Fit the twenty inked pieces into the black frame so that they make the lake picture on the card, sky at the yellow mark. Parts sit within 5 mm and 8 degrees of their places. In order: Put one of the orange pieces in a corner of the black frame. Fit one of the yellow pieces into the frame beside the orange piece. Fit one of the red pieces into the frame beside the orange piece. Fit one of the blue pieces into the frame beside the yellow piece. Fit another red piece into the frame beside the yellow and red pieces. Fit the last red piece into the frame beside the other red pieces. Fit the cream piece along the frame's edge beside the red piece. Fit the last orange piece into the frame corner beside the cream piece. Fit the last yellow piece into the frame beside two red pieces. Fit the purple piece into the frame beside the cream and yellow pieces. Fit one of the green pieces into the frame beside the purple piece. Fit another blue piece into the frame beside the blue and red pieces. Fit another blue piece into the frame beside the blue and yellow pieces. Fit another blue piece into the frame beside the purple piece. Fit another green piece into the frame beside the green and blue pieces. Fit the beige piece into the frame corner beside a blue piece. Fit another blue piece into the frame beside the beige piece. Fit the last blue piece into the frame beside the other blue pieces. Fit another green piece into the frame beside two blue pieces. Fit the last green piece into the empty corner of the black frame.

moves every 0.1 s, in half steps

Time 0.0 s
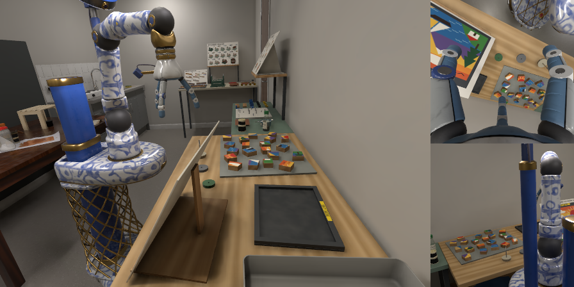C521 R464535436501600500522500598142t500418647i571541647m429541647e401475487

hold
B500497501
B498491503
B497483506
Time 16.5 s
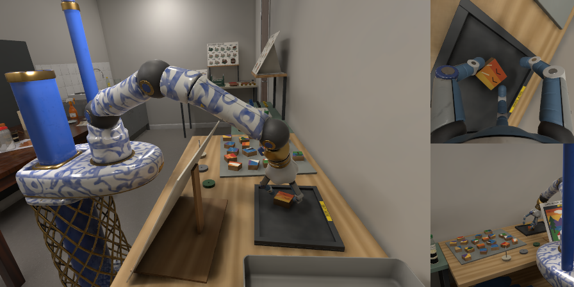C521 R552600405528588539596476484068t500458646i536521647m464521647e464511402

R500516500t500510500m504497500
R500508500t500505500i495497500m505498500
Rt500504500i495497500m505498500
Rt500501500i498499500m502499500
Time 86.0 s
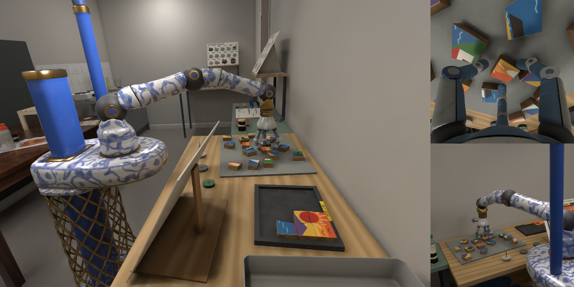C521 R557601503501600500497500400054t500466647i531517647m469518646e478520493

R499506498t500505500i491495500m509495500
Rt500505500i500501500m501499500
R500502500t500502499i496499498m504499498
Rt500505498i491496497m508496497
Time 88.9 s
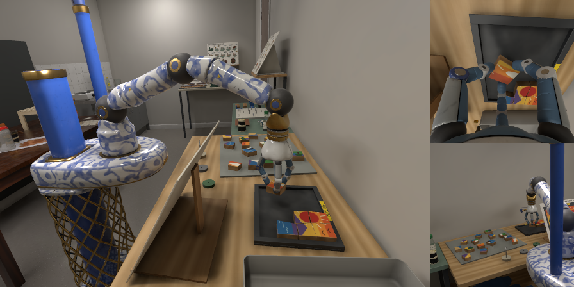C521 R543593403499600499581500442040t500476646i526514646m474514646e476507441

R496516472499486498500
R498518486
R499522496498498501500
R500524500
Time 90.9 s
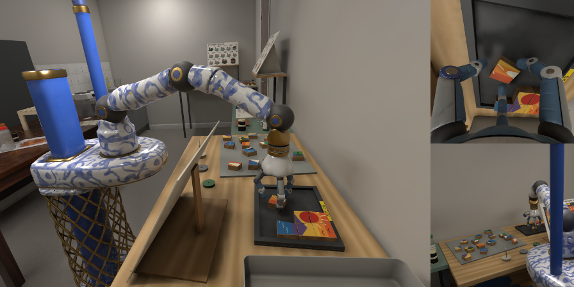C521 R543602399499600498585500448060t500463646i533519647m467519647e477513438

R498490501
R500486500
R502484499500502500500t500498500i502501500m499501500
R499482498490514501500
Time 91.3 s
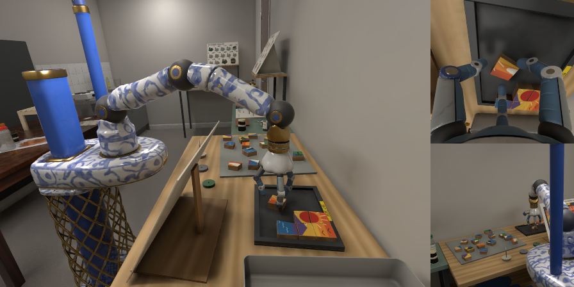C521 R543599399499600497584499446061t500462646i533519647m467519647e476511438

R498482494478528502500
R498482494465544508500m499500500
R500482492458554512500
R500484492458552514500
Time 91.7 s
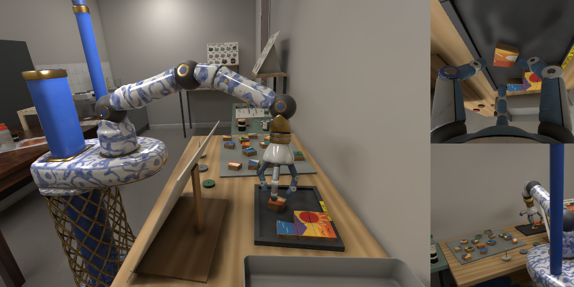C521 R542595397488596474561486422063t500461646i534519647m466520647e479512449

R500486494467544514500
R501492496478528511500
R499496496488514508500
hold
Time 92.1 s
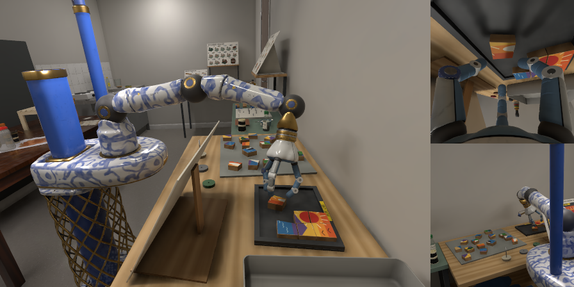C521 R542593396476590464547478414063t500461646i534520647m466519647e483524450

R500500500499502502500
hold
hold
R500512500
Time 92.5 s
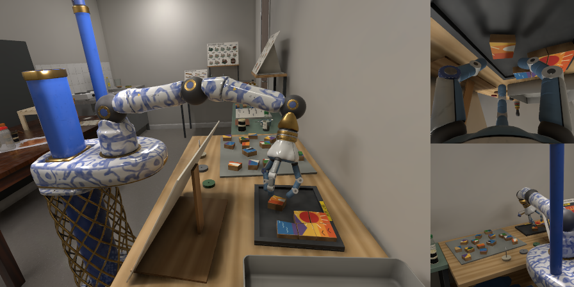C521 R542593396475590464547478414063t500461646i534520647m466519647e483526449

R500526500501498498500
R502532499
R501530502t500503500i497499500m502499500
R501526502t500508500i493496500m507496500
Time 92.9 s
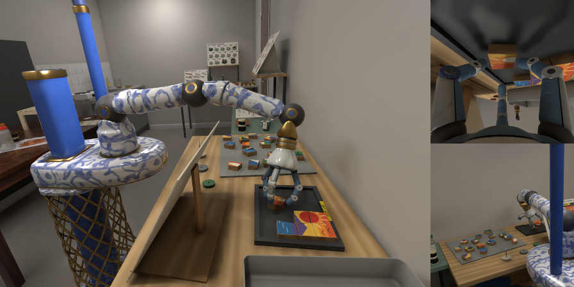C521 R542600396476590464547479415061t500462647i533519647m467519647e483528449

R500516500t500502500i497499500m503499500
R500506500t500505499i493496498m508496498
R500502500t500504500i497498500m503499500
Ri496498500m504498500
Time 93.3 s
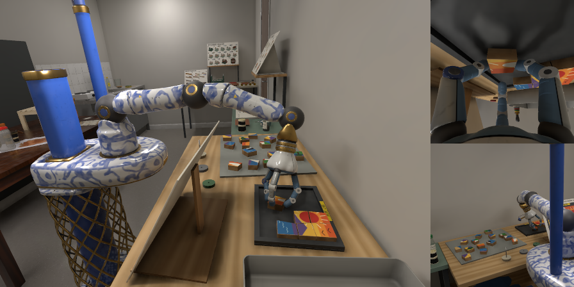C521 R542602396476590464547479415049t500467646i528517646m473516646e483529449

Rt500501500i499499500m500499500
Rt500504499i494496498m505497499
Rt500505498i492494497m506496498
Rt500507498i491493497m507496498
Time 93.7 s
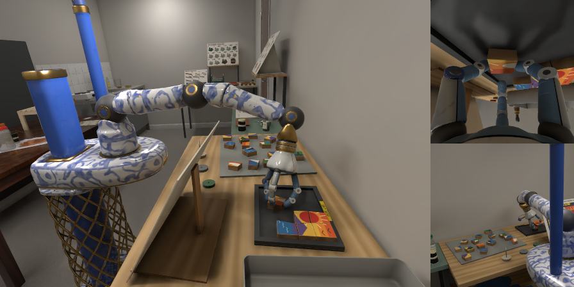C521 R542602396476590464547479415043t500468646i526517646m478513645e483529449

Rt500507498
R500498500t500507498i494492498
R500488500
R500478500
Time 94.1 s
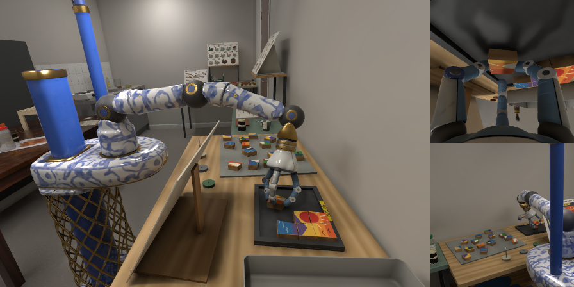C521 R542600396476590464547479415041t500468646i525517646m481511644e483529449

R500468500
R500464500500498500500
R498476501501486502500
R501488502501472502500i495491497
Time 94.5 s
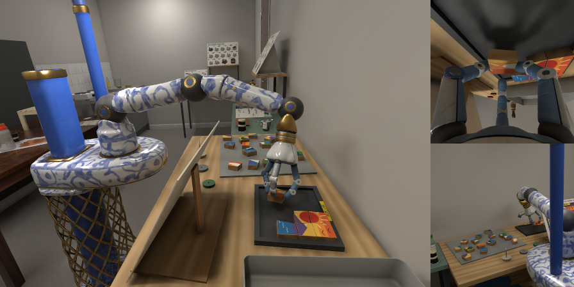C521 R542594396479590463554479418040t500468646i525517646m481511644e483523451

R514490498500456500500
R527490492500442500500e493462527
R534492488500434500500
R538496489500432500500
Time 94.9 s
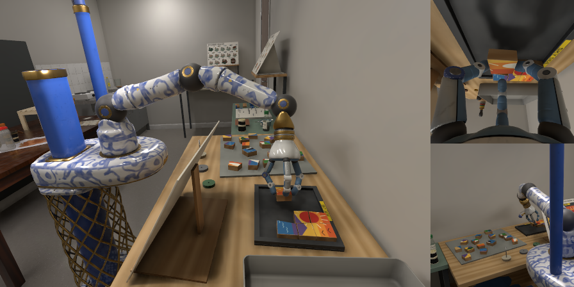C521 R549593394497590457584479450041t500468646i526517646m481511644e481515456

R540498488500430500500
R542496488502430499500
R542496486502430499500
R542496486502430499500i495490498
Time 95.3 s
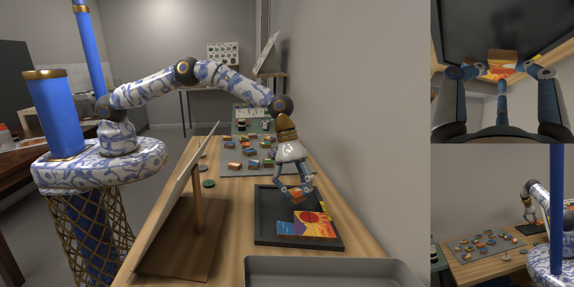C521 R559592391518590461598481500041t500468646i526517646m481511644e479510451

R542498486500430500500
R541498484501430498500
R535500485501430498500
R528502488501432498500
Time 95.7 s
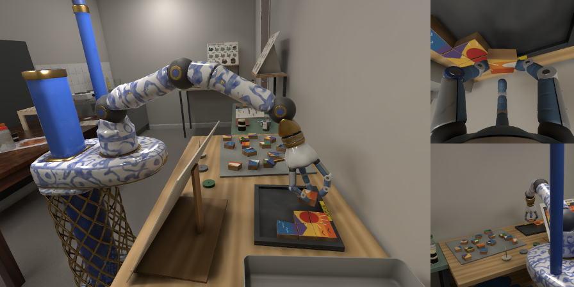C521 R567592389535590475584482551041t500468646i527516647m481511644e476510438

R522502489501442498500
R518502489501456498500
R510504493502472499500
R503504497502486499500
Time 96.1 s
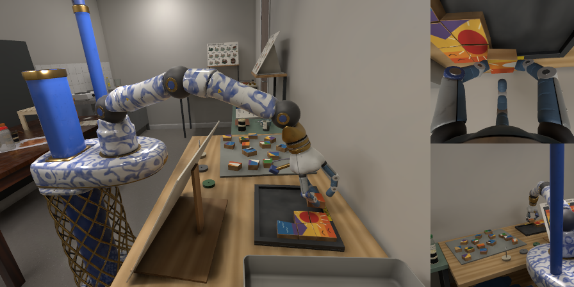C521 R571593387540591487566481573041t500468646i527516647m481511644e474516429

R500502500499494498500
R500500500499498498500
hold
hold
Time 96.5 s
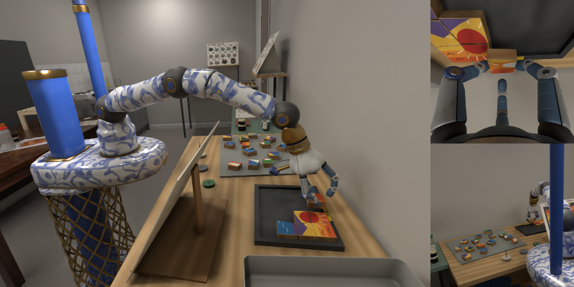C521 R571593387541590487565481574041t500468646i527516647m481511644e473516428

R500506500504502499500
R501514502505504496500
R501518502503504497500
R500516500
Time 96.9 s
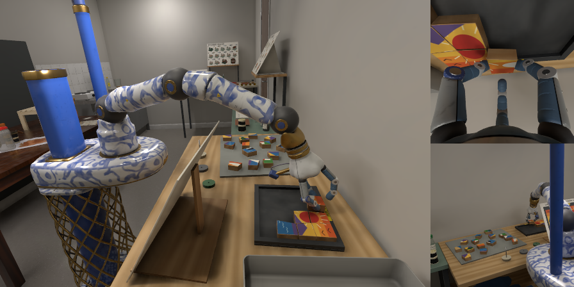C521 R571596388542590488566478572041t500468646i527516647m481511644e473517427

R499510498
R501506496498500499500
R499510504480500497500
R500514513463500496500
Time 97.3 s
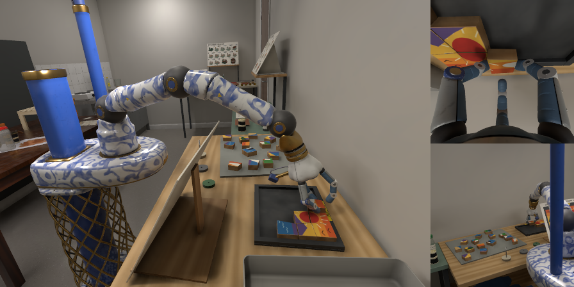C521 R571599387544587479566484574041t500468646i527516647m481511644e474516429

R500512515464500498500
R502510508475500499500t500505499i494493498
Rt500502500i498498499
R503504497t500499500i501500500
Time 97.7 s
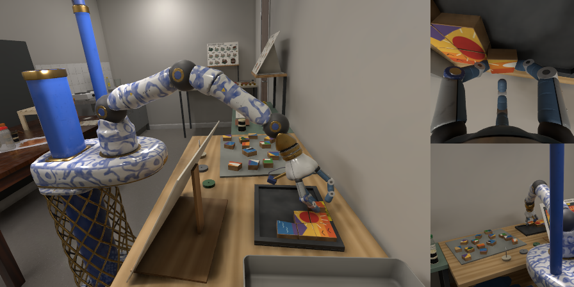C521 R571599388545583466565495575042t500468646i528517647m481511644e477512440

Ri501500500m499501500
R501504498500500500500t500497500i501500500m498501500
Rt500497500i502500500m497502500
Rt500493501i505502500m492504501
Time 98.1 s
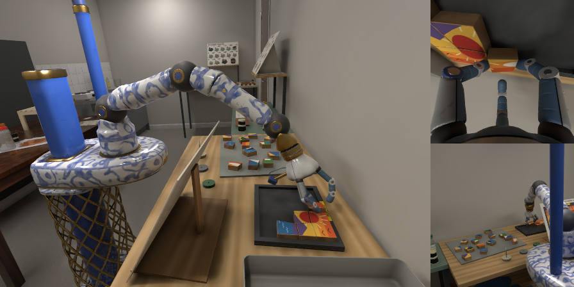C521 R572599388545583466565496575046t500467646i530518647m479512644e477513440

Rt500492501m490506502
Rt500491501m490506502
Rt500491501i501500500
R500502500m496502501
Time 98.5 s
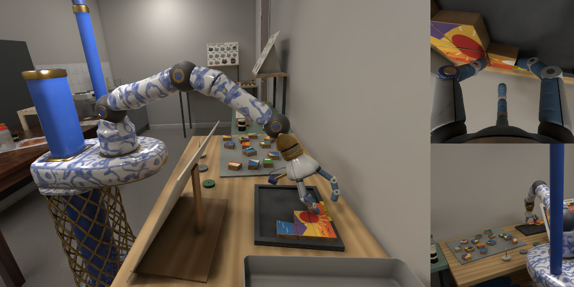C521 R572599388545583466565496575061t500460646i534519647m469518646e477513440

R500496500t500494501
R498488501
R497474503t500501500
R493464510t500500499i504503500m495503500
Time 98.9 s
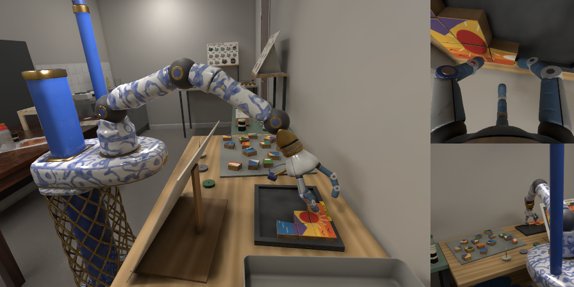C521 R571595388545583466566495575065t500456647i534519647m467519646e476510440

R480466531505504503500
R467470551510508507500t500500499
R456476569514514513500t500501500
R447480582520518517500
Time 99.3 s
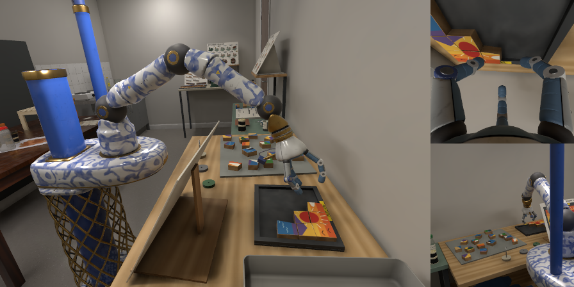C521 R563590401537588470572493569071t500457646i538522647m463521646e473500446

R443484590524520518500
R439486591528520517500
R439488591528520517500
R440492593528520517500
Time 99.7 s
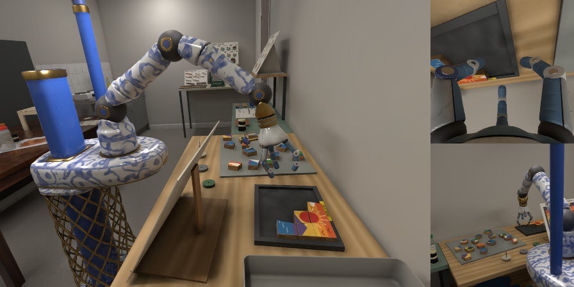C521 R549587421524596484582489556071t500457646i538522647m463521646e468489453

R438494593529522514500
R438496593531522514500
R438498593531520512500e472470512
R438500593532520509500e472470510
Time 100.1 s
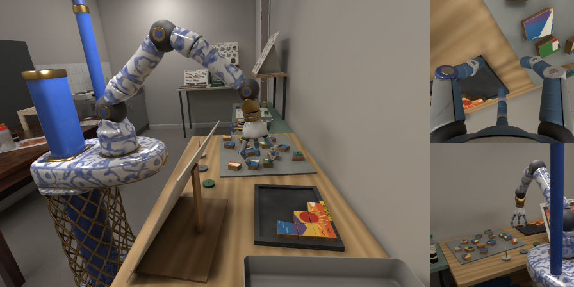C521 R535587443515599503591485539071t500457646i538522647m463521646e461481456

R438502589532520509500
R441506584531520507500
R447508576533520505500
R456510563533520505500
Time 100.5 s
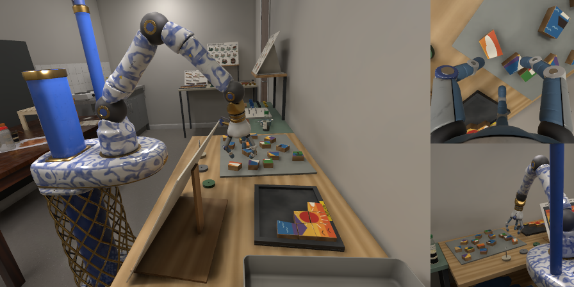C521 R523589461513596524596482520071t500457646i538522647m463521646e455475456

R466512547528518502500
R475514536521514502500
R483514522515508502500
R492512509508504500500
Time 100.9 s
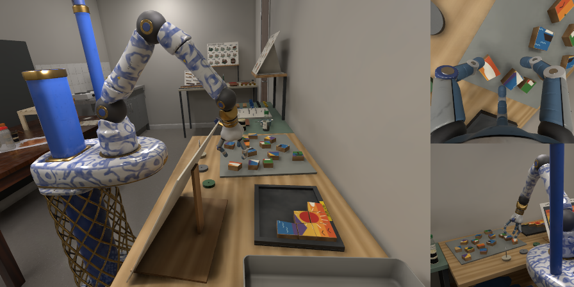C521 R518592468515592535598481509071t500457646i538522647m463521646e454475452

R497506503
hold
hold
hold
R499516498
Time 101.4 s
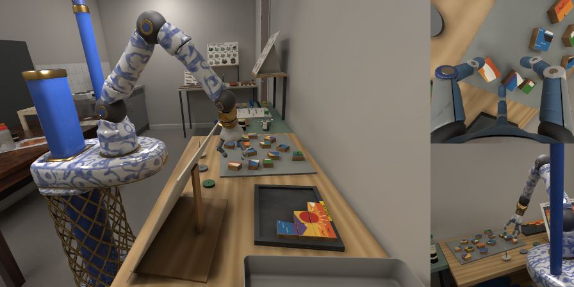C521 R518592468515592536598480508071t500457646i538522647m463521646e454475451

R499530496
R501534496
R499532498t500502500i497498499m502499500
R498524501500502500500t500508500i495497499m507496500
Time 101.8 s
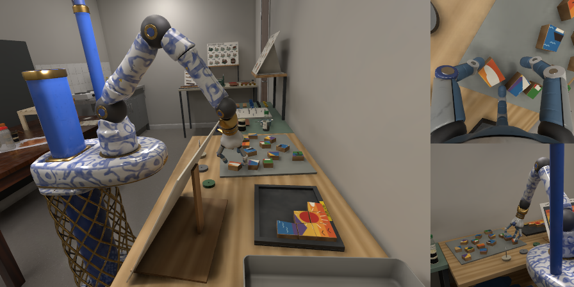C521 R518599468515592536598481508070t500457646i537522647m463521646e458479449

R500514500t500509500m504498500
R500508500t500504500i496498500m504498500
Rt500499500i496498500m501500500
Ri496498500
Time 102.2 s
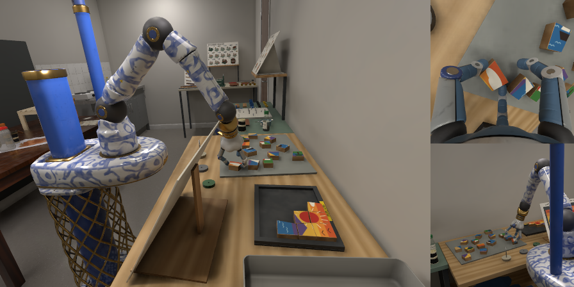C521 R518601468515592536598481508059t500463646i532519646m467520647e459480448

Rt500501500i499499500m501499500
Rt500506499i496497499m506496499
Rt500508499i494496498m509494498
hold
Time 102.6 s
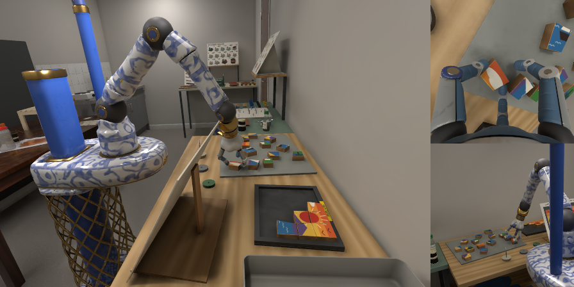C521 R518601468515592536598481508052t500465646i526515645m470519646e459480448

Rt500507499i495497499m508493498
R500498500t500507499
R500490500t500507498m507492498
R499480498m506492498
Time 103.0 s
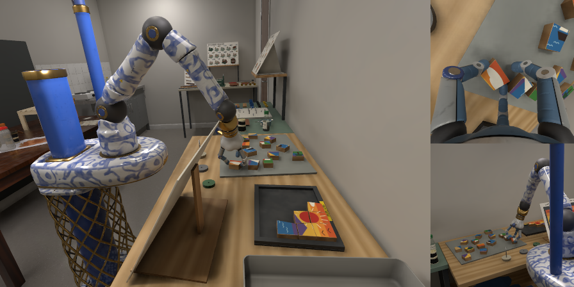C521 R518600468515592536598481508048t500466647i523513644m471520647e458479448

R501470498t500506498i501501500m504492498
R506462492t500505499i502501501m503493499
R523464472500508500500t500504499
R540470451500520500500t500505499
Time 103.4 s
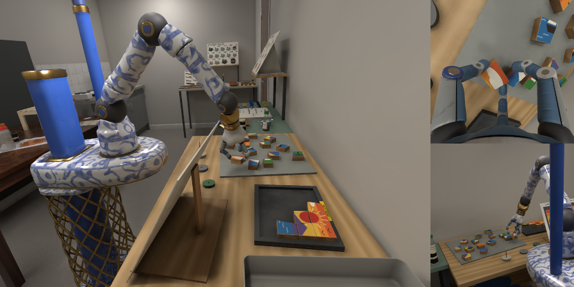C521 R522592463517592535598480503050t500466647i524514645m470519647e455476449

R555478432500532500500m505493498
R566484420500538500500t500505499m505493498
R571488415500544500500
R574490412498548501500
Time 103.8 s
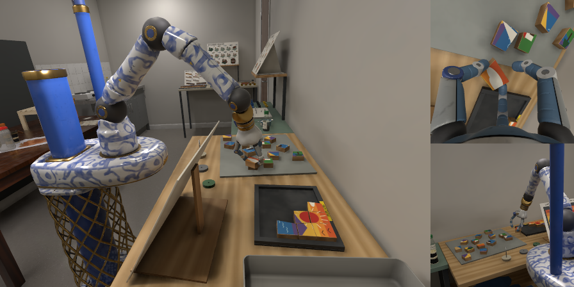C521 R536589445526592529594481473050t500465647i525514645m470519647e458480447

R576494409498548501500
R576498409498548501500
R576500409499548498500
R576502409499548498500
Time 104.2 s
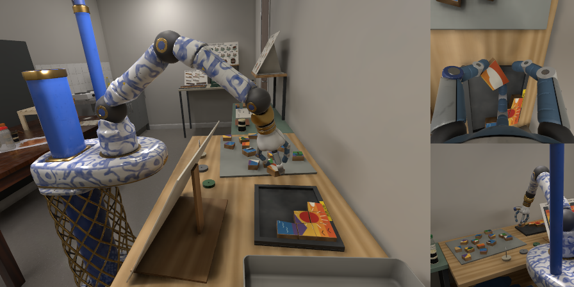C521 R553588424534592518579482441050t500465647i525514645m470519647e467490445

R574504410498548499500t500505499i501501500m504494499
R571508415498548499500
R564510425498548499500
R554512436498548499500
